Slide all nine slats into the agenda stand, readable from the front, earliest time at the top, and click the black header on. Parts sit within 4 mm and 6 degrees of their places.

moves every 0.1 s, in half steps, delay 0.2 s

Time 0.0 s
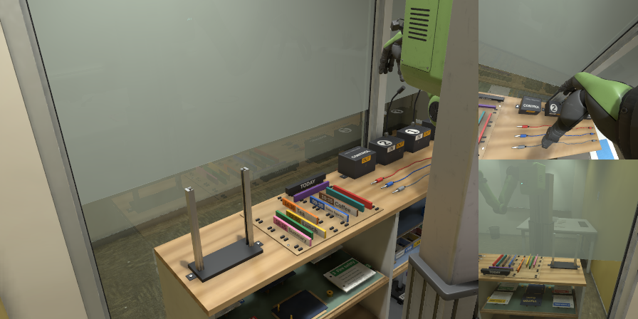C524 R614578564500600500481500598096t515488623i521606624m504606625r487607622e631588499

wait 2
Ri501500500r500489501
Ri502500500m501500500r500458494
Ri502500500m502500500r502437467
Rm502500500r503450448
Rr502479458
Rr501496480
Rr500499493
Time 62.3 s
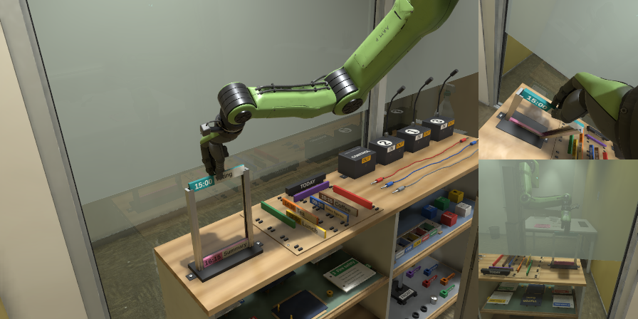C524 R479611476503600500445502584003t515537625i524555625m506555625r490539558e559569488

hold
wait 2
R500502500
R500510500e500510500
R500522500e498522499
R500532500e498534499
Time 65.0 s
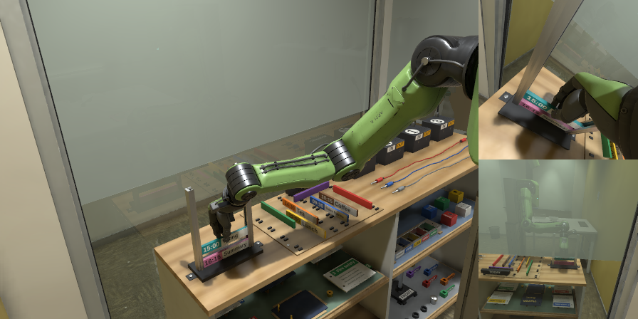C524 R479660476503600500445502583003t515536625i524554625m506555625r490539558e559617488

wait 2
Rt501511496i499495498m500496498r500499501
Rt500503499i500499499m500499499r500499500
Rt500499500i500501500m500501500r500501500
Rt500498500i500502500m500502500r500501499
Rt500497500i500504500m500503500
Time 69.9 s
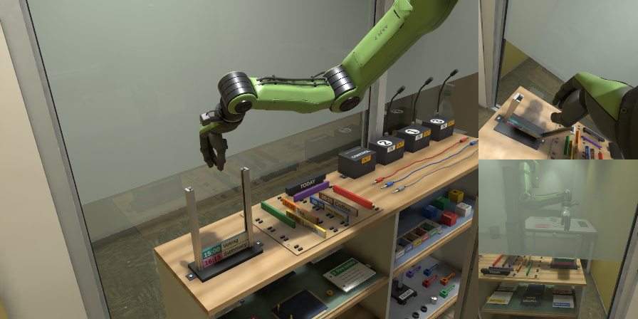C524 R479605476502600502445500584015t515531624i524561625m507562625r490540566e557568489

R529514461489512503500
R536518450486514504500
R536518450484514504500
R529514459489510503500
R518508476494506500500
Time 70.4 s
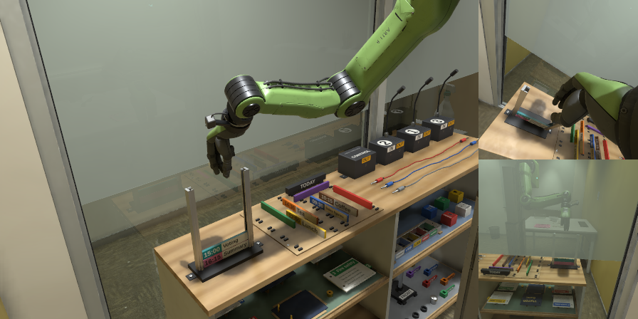C524 R486608466499600492453507588015t515531624i524561625m507562625r490540566e562572485

hold
hold
R499500498500500500500
hold
hold
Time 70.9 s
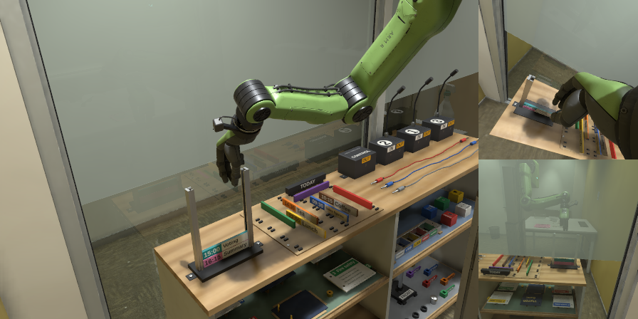C524 R488609463499599489456509589015t515531624i524561625m507562625r490540566e563573484

hold
R499500498
hold
R500500500500500500500
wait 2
B502500500
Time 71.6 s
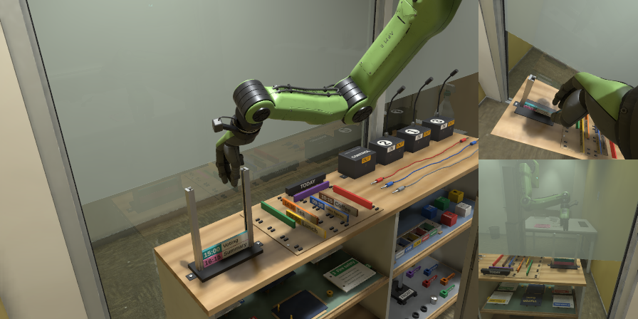C524 R488610462499599489455510589015t515531624i524561625m507562625r490540566e563573484

B509500501
B520500502
B532500504
B542500506
B550500507
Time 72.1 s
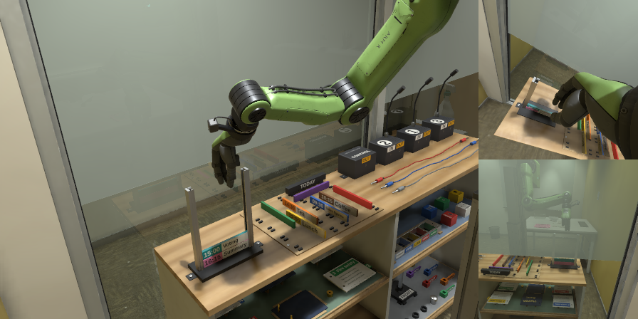C524 R483609459498599488455510589015t515531624i524561625m507562625r490540566e556573480

B557500508
B562501508
B567501509
B569501507
R499500498 B570500507
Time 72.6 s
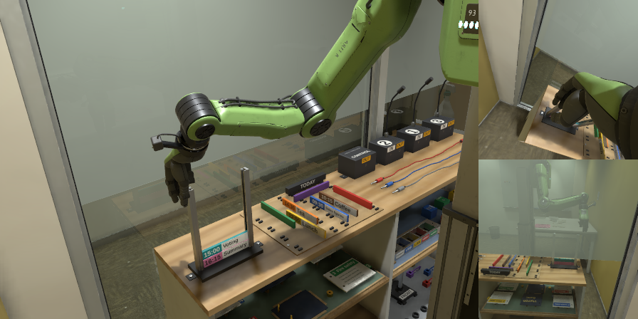C524 R455609438499599489452510587015t515531624i524561625m507562625r490540566e529573462

B568500508
B565501508
B560501508
B554500506
B546500504
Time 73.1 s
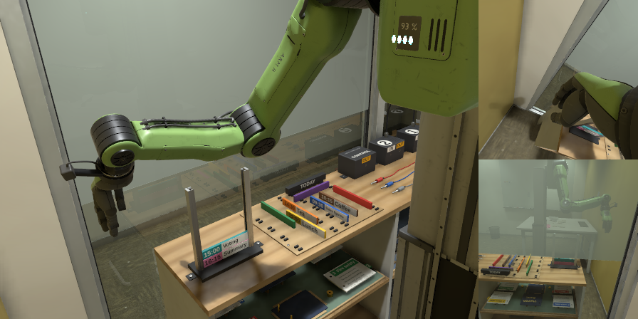C524 R424610415500599489450510586015t515531624i524561625m507562625r490540566e497573441

B537500505
B527500504
B516500502
B506500500
B501500492
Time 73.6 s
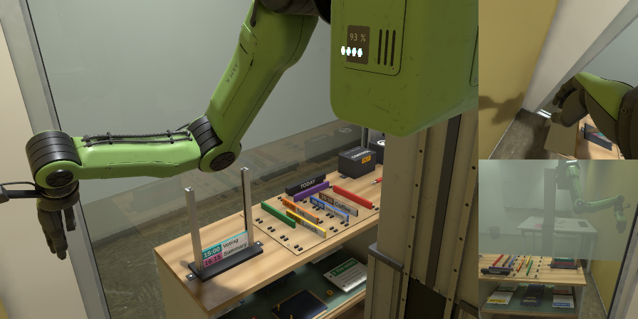C524 R409610403500599489449510585015t515531624i524561625m507562625r490540566e482573430

B499500480
B500500466
B500500455
B500500445
R499500502 B500500436
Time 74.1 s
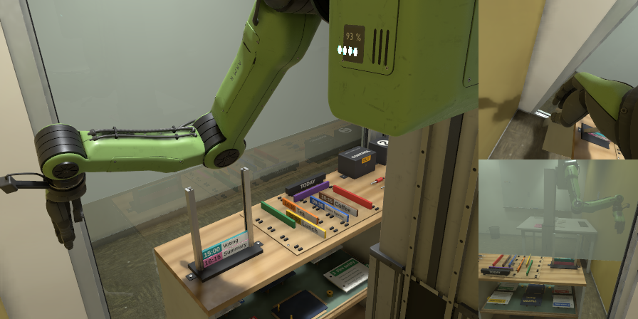C524 R412609415499599489456510589015t515531624i524561625m507562625r490540566e487573436

B500500429
B500500424
R502500501 B500500421
B500500420
B500500421
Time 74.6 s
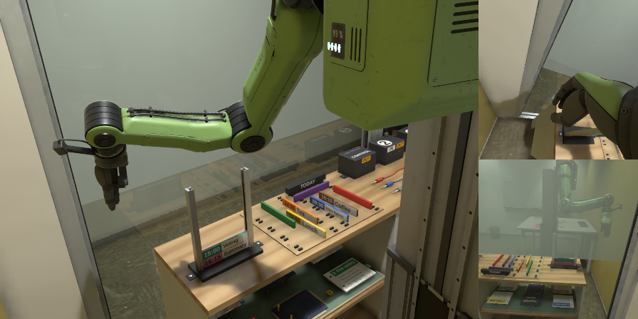C524 R429609457496599490484509598015t515531624i524561625m507562625r490540566e504573453

B500500424
B500500429
B500500436
B500500445
B500500456
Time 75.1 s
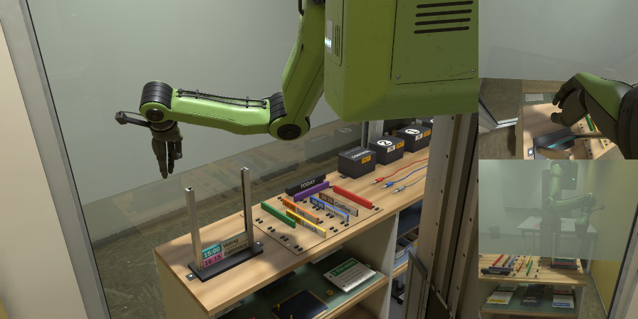C524 R452609485493599491507509599015t515531624i524561625m507562625r490540566e526573465

B500500468
R499500498 B500500480
hold
R496498499
R498498499
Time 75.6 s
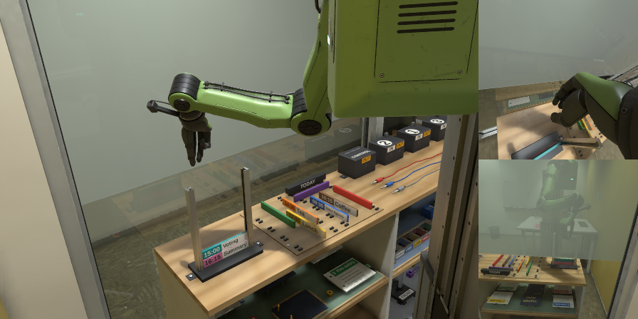C524 R464610496492599492518510598015t515531624i524561625m507562625r490540566e536573468

hold
hold
R504502501
R517512512504504501500
R536524526506510500500
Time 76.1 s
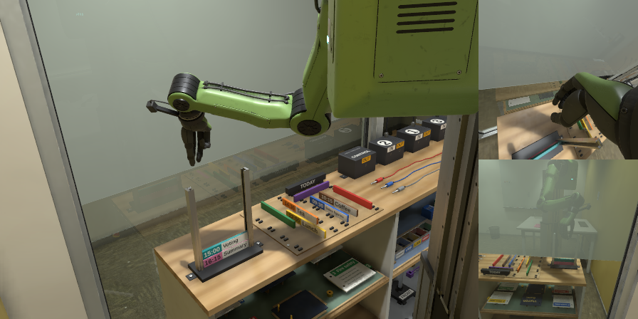C524 R463610496492599492518510598015t515531624i524561625m507562625r490540566e536573468

R564542543511518499500
R586554555515522500500
R599560559516524503500
R602558558516524503500
R604556557516524503500
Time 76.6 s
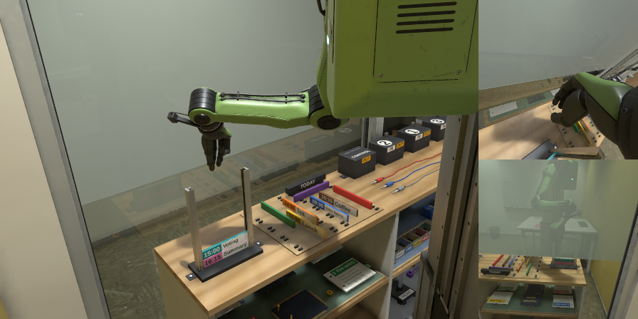C524 R480621507491600503533500595015t515531624i524561625m507562625r490540566e550571473

R604556557514524502500
R604556557514524502500
R603558554511526503500
R602562550510528503500
R601566545508532502500
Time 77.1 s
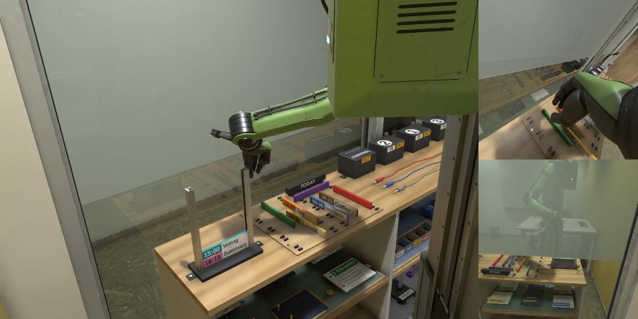C524 R507636523491598518553490584015t515531624i524561625m507562625r490540566e566565477

R598574536506536502500
R589580523503540503500
R566574503499536502500
R543562490498528501500
R521540487498516501500
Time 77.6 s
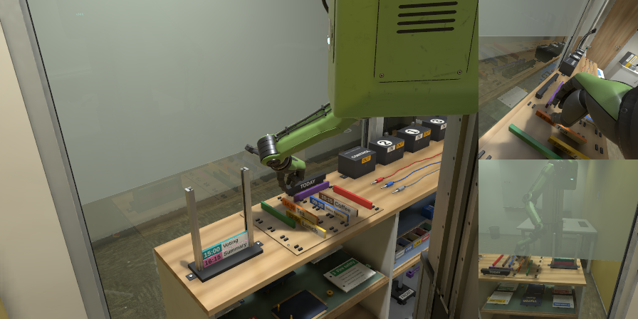C524 R531656531495597524577488563015t515531624i524561625m507562625r490540566e565569473

R509522490498508499500
R504508495
hold
hold
hold
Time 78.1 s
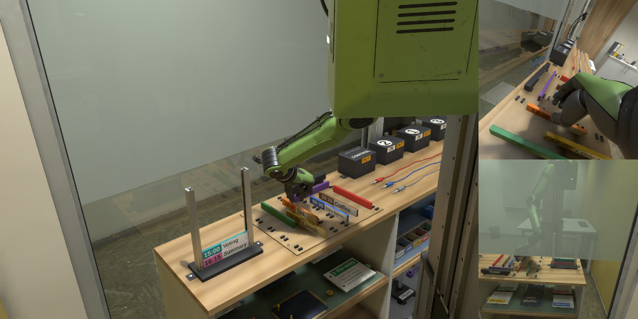C524 R534662529497597522582490557015t515531624i524561625m507562625r490540566e562572470

hold
R498510499498502499500
R498522499496502501500
R498526499
R500522500496500501500
R502520501496500501500
R500518500498500501500
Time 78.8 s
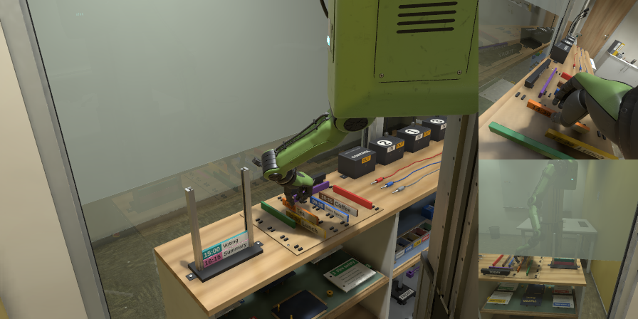C524 R534667529497598519582492556015t515531624i524561625m507562625r490540566e557573469

R500514500498500501500
R500510500
hold
hold
hold
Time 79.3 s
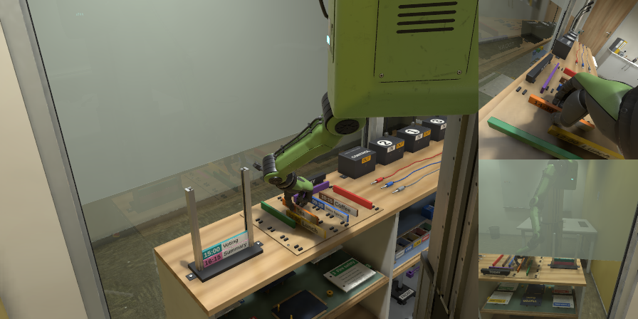C524 R534670529496598517583494556015t515531624i524561625m507562625r490540566e554574468

R500500500
Rt500503500i500497500m500497500
Ri500496500m500496500
Rt500503500m500496500
Rt500503500i500496500m500496500
Rt500503500i500496500m500496500
Rt500503500i500496500m500496500
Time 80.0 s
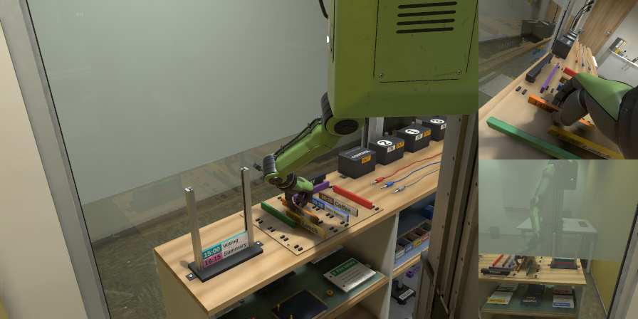C524 R534670529496598517583494556008t515534624i524558625m507558625r490540566e554574468

Rt501500500i499500500m499500500
Rt501505498i499498499m499498499
Rt501511496i499496498m499496497r500500497
R500500500500500500500t501514495i499494497m500494497
Rt501512496r500500497
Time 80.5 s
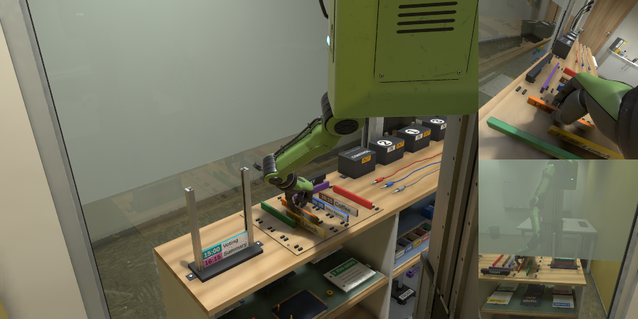C524 R534670529496598517583494556005t515536624i523556625m506556625r490540566e554574468

R498494499i499494498r500500497
R499486498502500499500
R501478498503500497500r500500497
R501472498504500495500r500501497
R498468499504500495500
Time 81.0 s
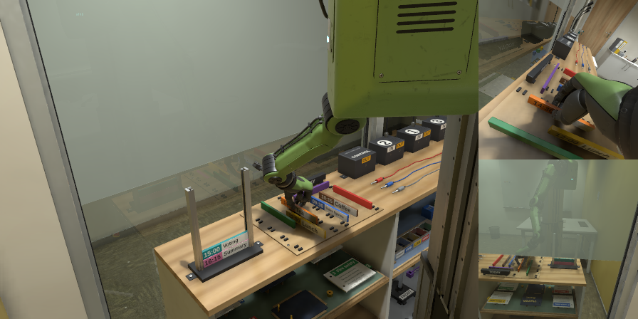C524 R534668528496598518582493556004t515537623i524555625m506555625r490540561e556574469

R498466499504500495500
R498468499504500495500r500501498
R501472498504500495500
R499484498
Rr500501499
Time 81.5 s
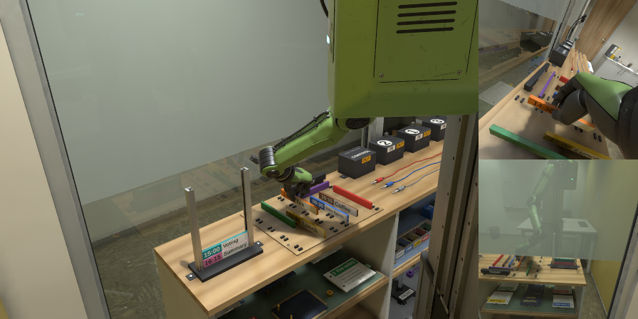C524 R534659528502598522582486556004t515537623i524555625m506555625r490542557e561572471

R500500500
hold
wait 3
R501500502
hold
hold
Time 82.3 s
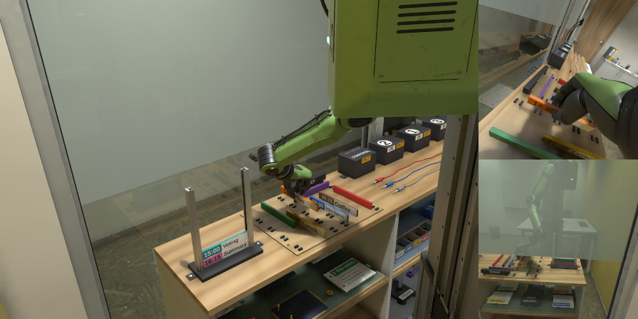C524 R534659529502597522582486556004t515537623i524555625m506555625r490543556e561571471

hold
Rt500512497r500498501
hold
hold
Rt501511496r500498501
hold
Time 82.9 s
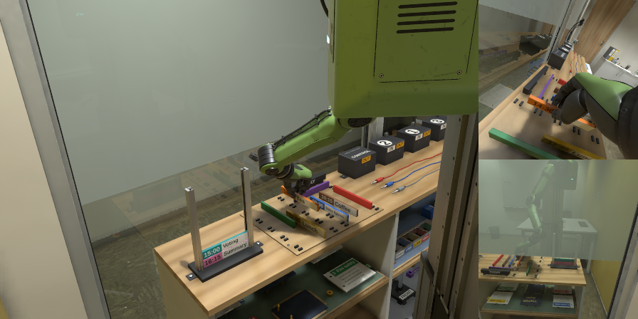C524 R534659529502597522582486556003t515537624i524555625m506556625r490541557e561571471

hold
hold
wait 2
R493486496498490499500
R481468492498478499500
R457442483496462499500
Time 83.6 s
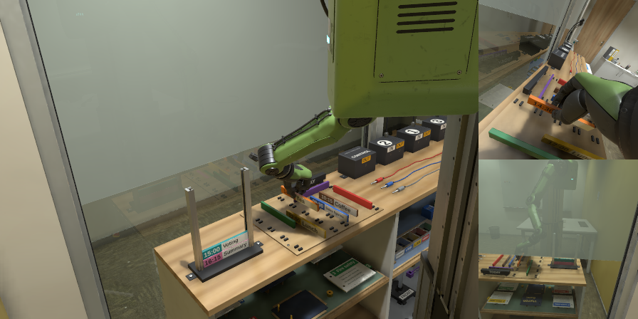C524 R534659529502598522581486556003t515537624i524555625m506556625r490539558e562571471

R435422474494452498500
R419412465494448498500
R414412461497452497500
R413410457497454497500
R415412451499454498500
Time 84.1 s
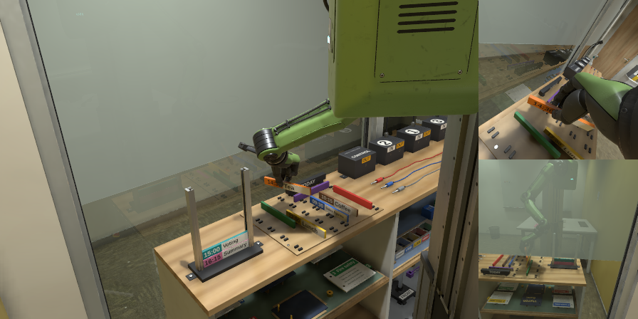C524 R519641522496598518554487583003t515537624i524555625m506556625r490539558e572563477

R418412446498454499500
R422414441498454499500
R424416435499452498500
R428420428499450498500
R432430421498448499500
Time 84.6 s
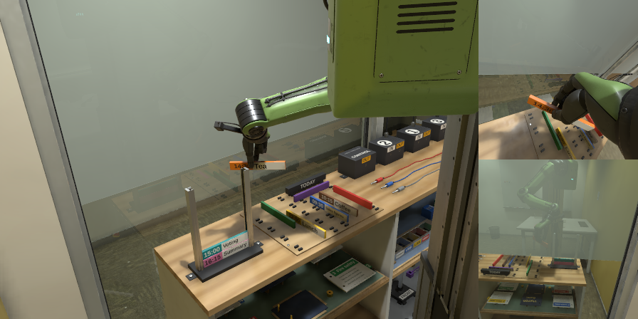C524 R495615507491599513511488599003t515537624i524555625m506556625r490539558e570558483

R438442414496444499500
R447464407494444500500
R454484404493446504500
R465502416490454505500
R477514432493464504500
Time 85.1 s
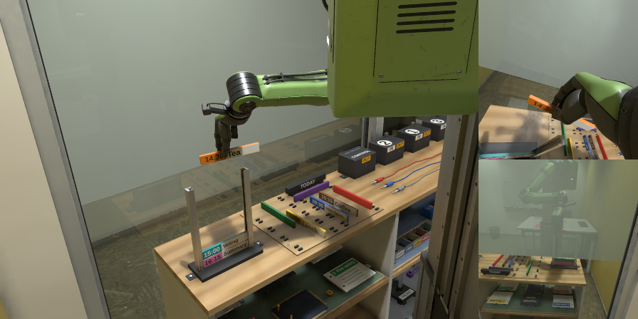C524 R481602487487599505467491594003t515537624i524555625m506556625r490539558e568563479

R487516454493478502500
R493510475495490503500
R497506489498496501500
hold
hold
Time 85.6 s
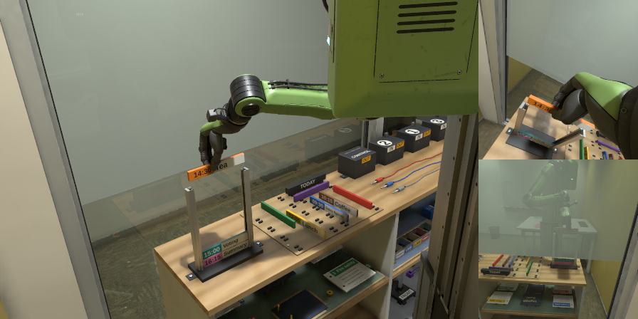C524 R476604473484599497447494584003t515537624i524555625m506556625r490539558e570568472

hold
hold
R500504500
R500508500499502498500
R501514498
R499516498496500499500
